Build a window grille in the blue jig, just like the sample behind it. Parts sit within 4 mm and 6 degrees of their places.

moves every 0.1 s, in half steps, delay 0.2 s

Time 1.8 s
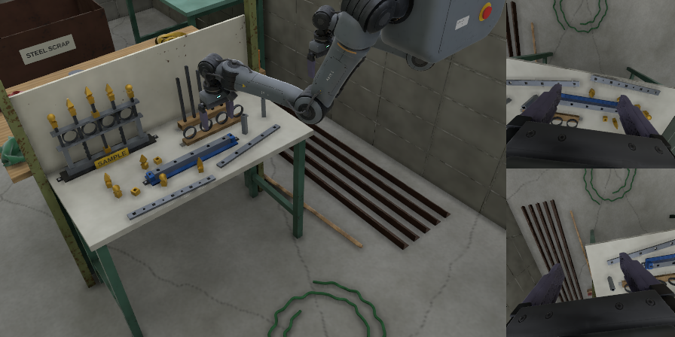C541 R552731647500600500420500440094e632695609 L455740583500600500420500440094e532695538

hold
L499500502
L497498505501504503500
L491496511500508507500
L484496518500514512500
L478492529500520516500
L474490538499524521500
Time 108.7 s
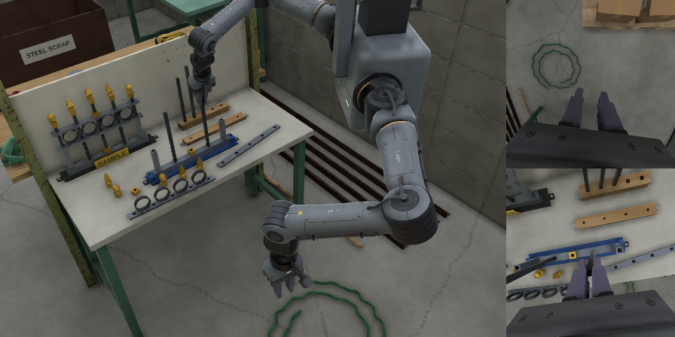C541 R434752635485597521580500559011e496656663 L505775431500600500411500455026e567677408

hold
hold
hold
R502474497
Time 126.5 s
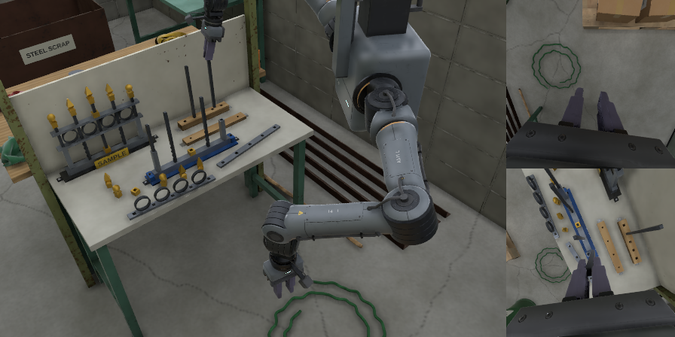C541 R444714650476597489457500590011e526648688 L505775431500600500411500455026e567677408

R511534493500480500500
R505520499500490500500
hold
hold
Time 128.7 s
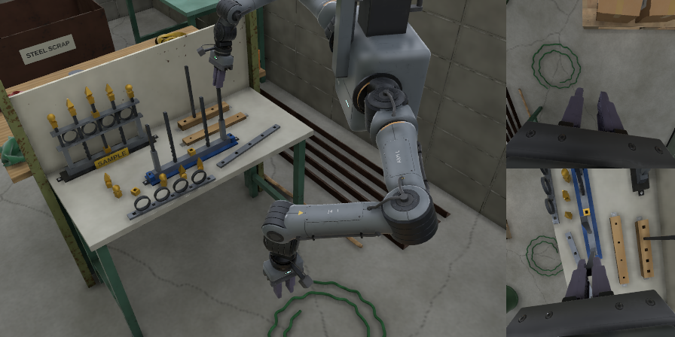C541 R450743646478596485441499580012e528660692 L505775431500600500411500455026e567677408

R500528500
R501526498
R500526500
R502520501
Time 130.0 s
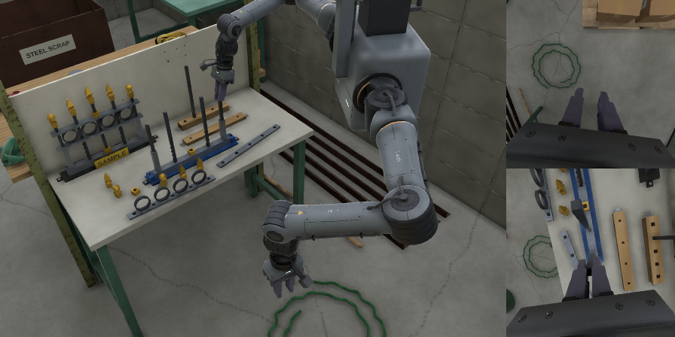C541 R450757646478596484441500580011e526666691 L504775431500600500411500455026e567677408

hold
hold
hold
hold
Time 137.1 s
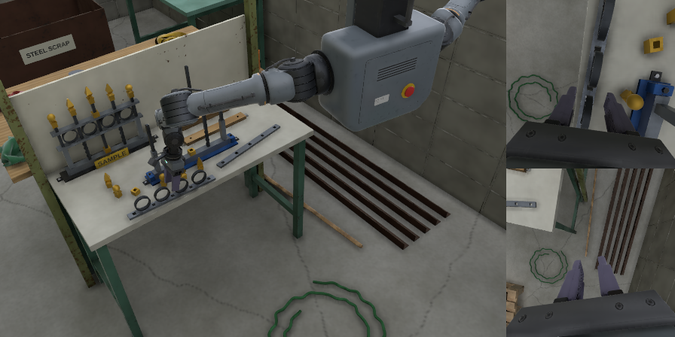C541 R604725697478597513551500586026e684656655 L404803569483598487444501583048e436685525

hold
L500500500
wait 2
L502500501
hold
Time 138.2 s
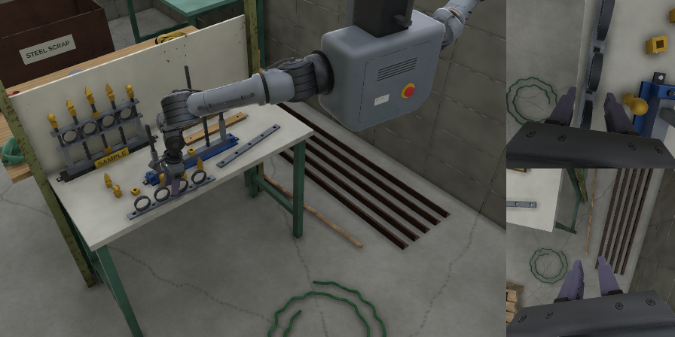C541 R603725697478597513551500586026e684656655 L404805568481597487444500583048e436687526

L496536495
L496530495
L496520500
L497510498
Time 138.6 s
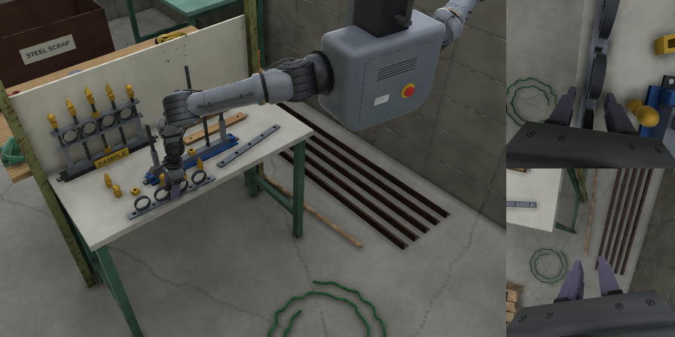C541 R603725697478597513551500586026e684656655 L403812567481597487444500583048e436690530

hold
hold
L500500500500500500460
L500500500500500500460
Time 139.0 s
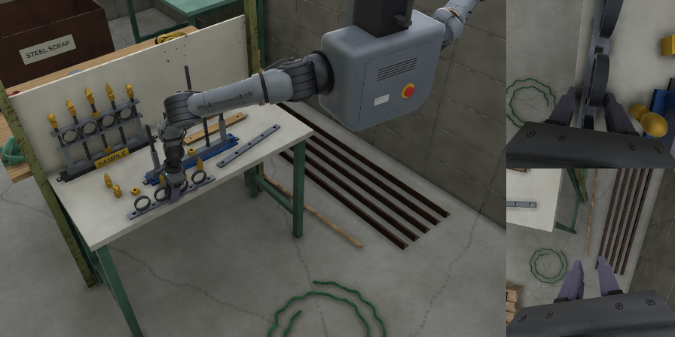C541 R603725697478597513551500586026e684656655 L402815567481597487444500583048e436691531

L500500500500500500460
L500500500500500500460
L500500500500500500470
hold
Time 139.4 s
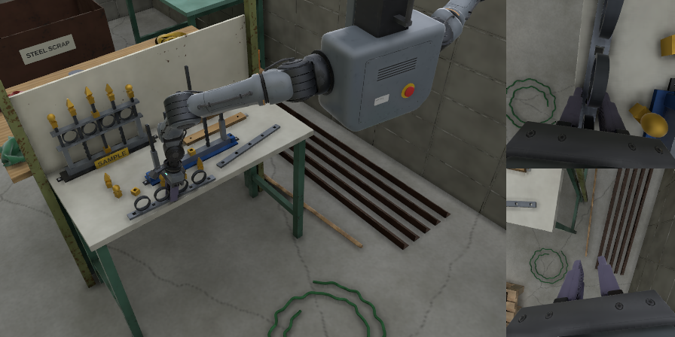C541 R603725697478597513551500586026e684656655 L402815567481597487444500583027e436691531

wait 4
L499484502
L499470502
L496462502
R497500501 L495458501
L499470502
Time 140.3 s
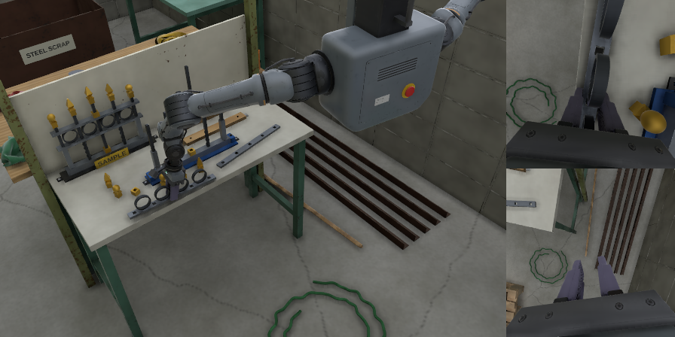C541 R604725697478597513551500586026e684656655 L403813567481597487444500583028e436690530

hold
hold
L497494501
hold
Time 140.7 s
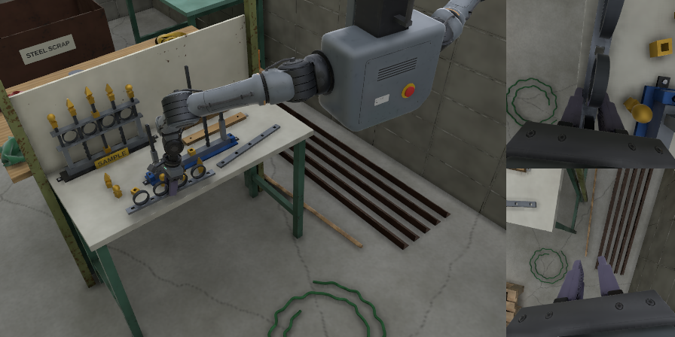C541 R604725697478597513551500586026e684656655 L403808567481597487444500583028e436688528

hold
L496492500
L495492501
L495492501
hold
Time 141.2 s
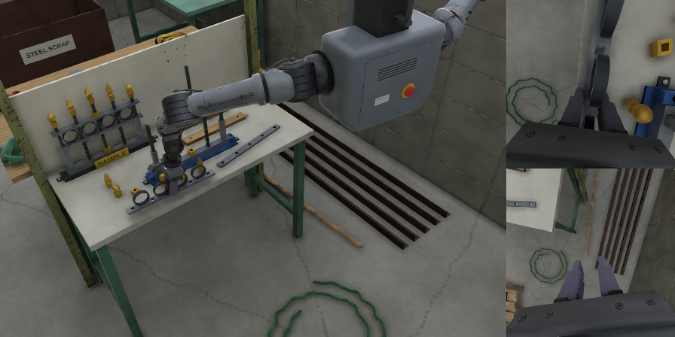C541 R604725697478597513551500586026e684656655 L403808567481597487444500583028e436688528

hold
L499464502
L502434504
L511410509500498500500
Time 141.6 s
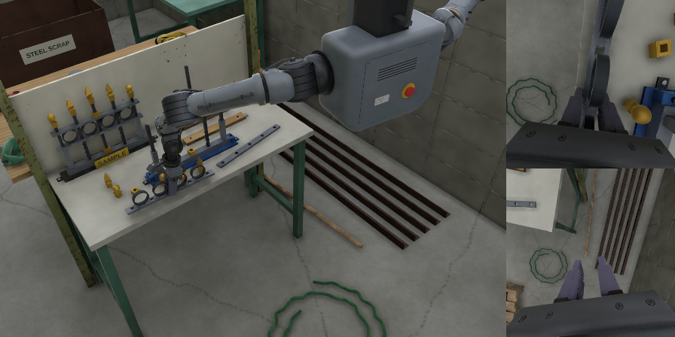C541 R604725697478597513551500586026e684656655 L402808567481597487444500583028e436688528

L527404514
L549416528501496498500
L569436537
L583460548500498500500
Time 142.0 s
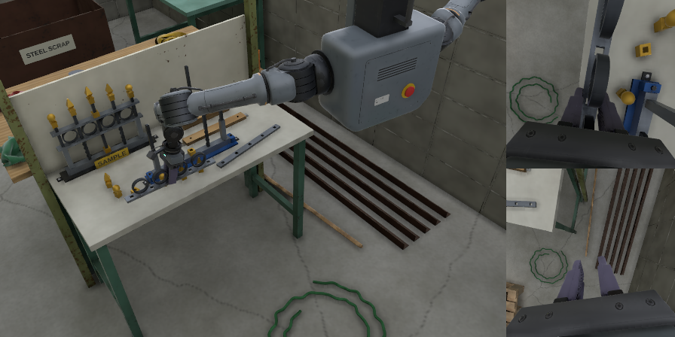C541 R604725697478597513551500586026e684656655 L406791569481597487444500583028e436682520

L590478555500498500500e492498540
L592486561e492500556
L585484561501500498500e495506562
L575468565e496498568
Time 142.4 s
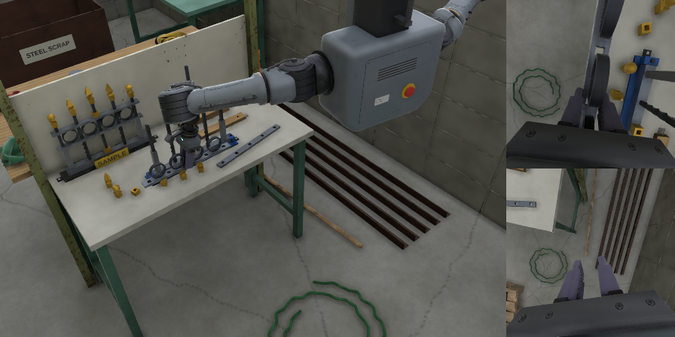C541 R604725697478597513551500586026e684656655 L426783580481597486441500581028e435680527

L563450569e497474578
L541430572e498448576
Re500502500 L515414568500500500500e503432568
L492408563e509424555
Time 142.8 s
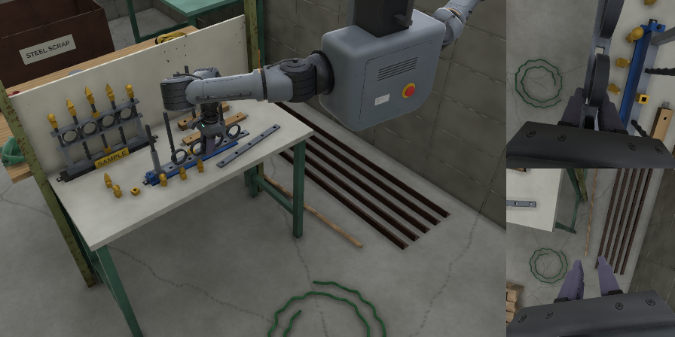C541 R604725697478597513551500586026e684656655 L441777592482597486441500580028e434679539

L472408558e514420546
L456410553e518418537
L444412550e519426530
L433418548e522434530
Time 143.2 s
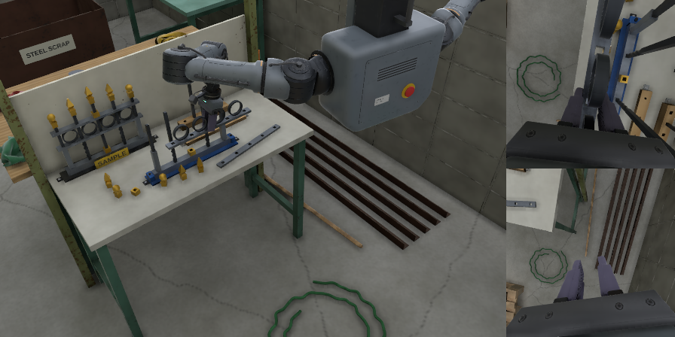C541 R604725697478597513551500586026e684657655 L440757607482597486440501580028e437659553

L428426545e521452531
L428442541e516472531
L434460535e512488533
L452490525e508500529
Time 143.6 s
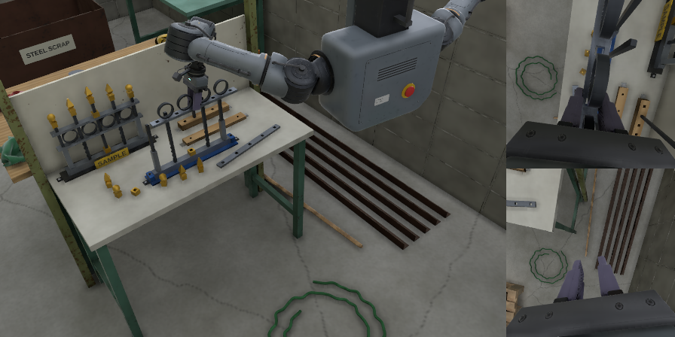C541 R604725697478597513551500586026e684657655 L427743616483598486441501581028e440649558

L473510514e505508519
L488510504e502506508
hold
hold
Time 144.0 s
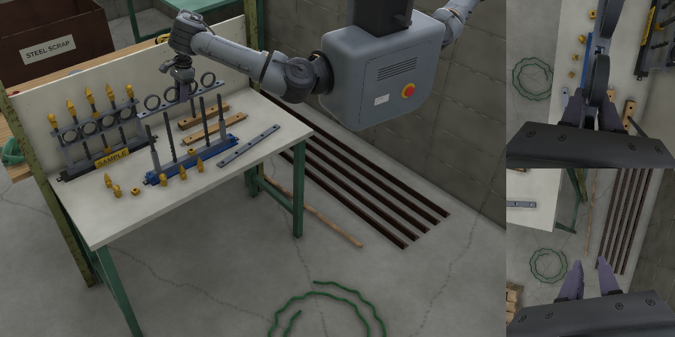C541 R604725697478597513551500586026e684657655 L417740622482597486440501580028e442649564

hold
L500494500
hold
L499498502
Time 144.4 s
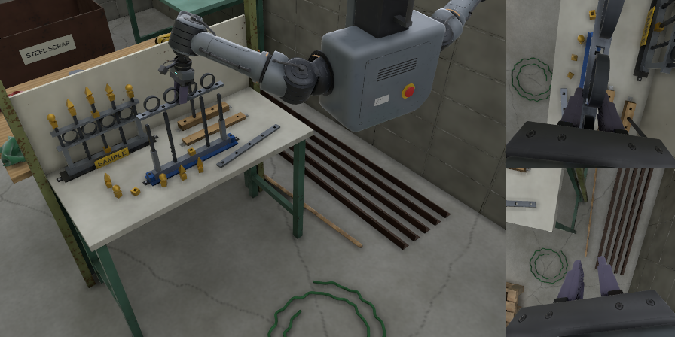C541 R604725697478597513551500586026e684657655 L416741622482597486441500580028e442650564

L499506502
L502510501
L502510501
L499510502
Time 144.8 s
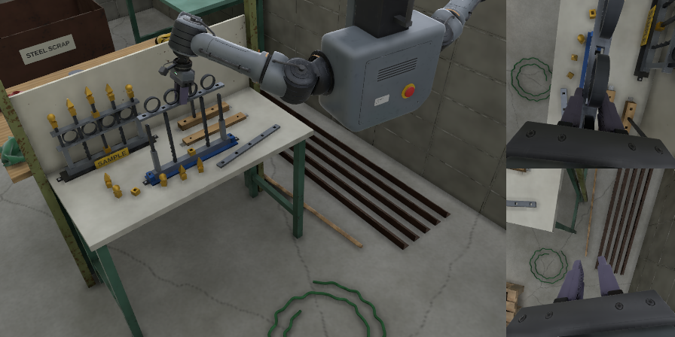C541 R604725697478597513551500586026e684657655 L416743622482597486441500580028e442650564

L497512501
L499506502
L500498500
hold
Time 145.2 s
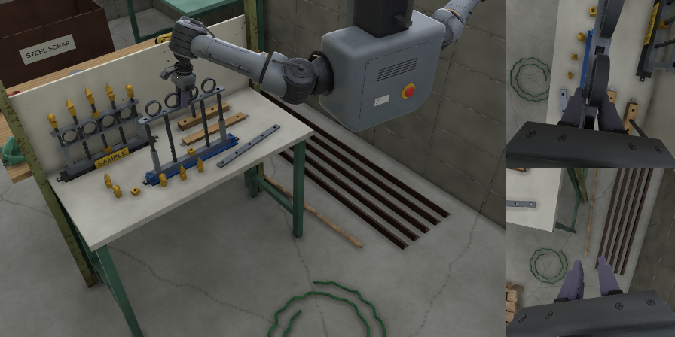C541 R604725697478597513551500586026e684657655 L417747622482597486441500580028e442652565

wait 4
L499492502
hold
hold
L500498504
L500504504
L499508502
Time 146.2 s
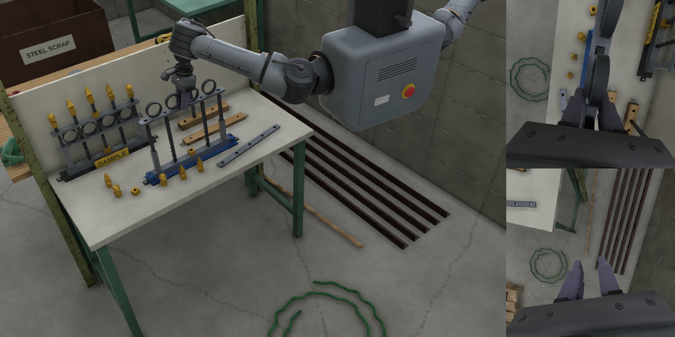C541 R604725697478597513551500586026e684657655 L417747622482597486441500580028e442653565

L499506502
L497506501
L498506503
L499502502
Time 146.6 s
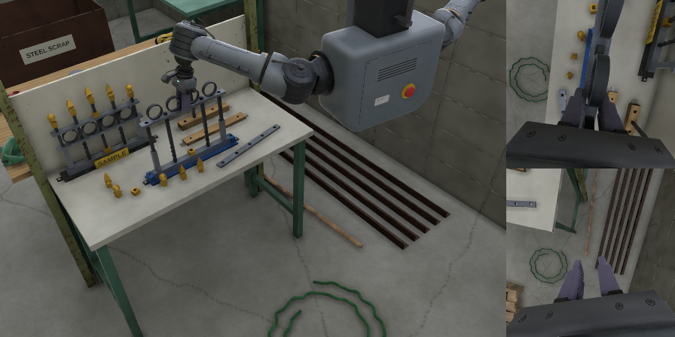C541 R604725697478597513551500586026e684657655 L417750622482597486440500580028e442654565

hold
hold
hold
L499512502
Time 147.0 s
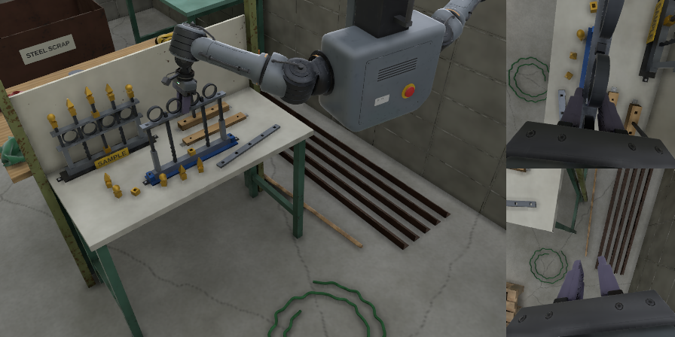C541 R604725697478597513551500586026e684657655 L417752622482597486441500580028e442655566

L499534502e500516512
L500546500e501520514
L499546502e501524514
L497548501e498532508
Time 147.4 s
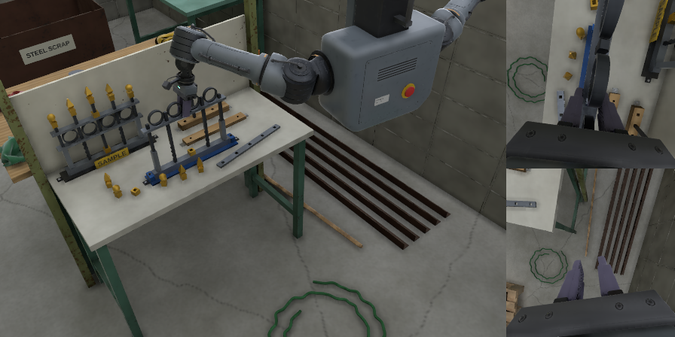C541 R604725697478597513551500586026e684657655 L417758622482597486440500580028e441657567

L497546501e497536505
L499546502e499538509
L499544502e498538503
L499536502e499532502
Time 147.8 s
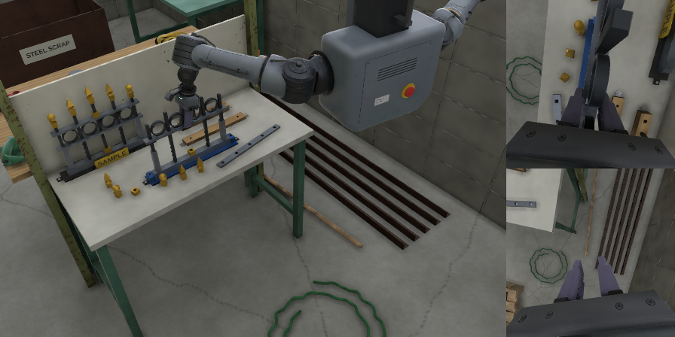C541 R604725697478597513551500586026e684657655 L417770622482597486440501580028e441664569

L497526501
L499518502
L499510502
L499502502
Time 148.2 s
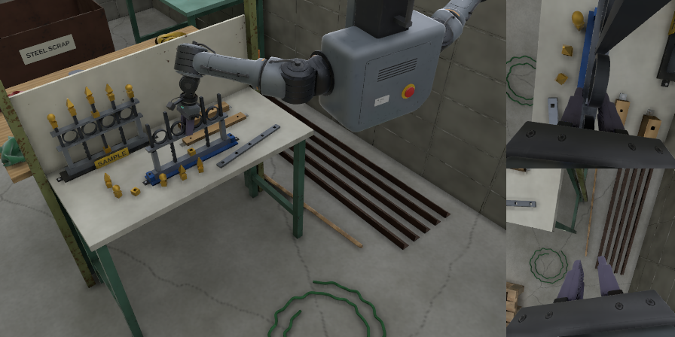C541 R604725697478597513551500586026e684657655 L417779622482597486440500580028e441672571

hold
hold
L499494502
L497500501500500500516
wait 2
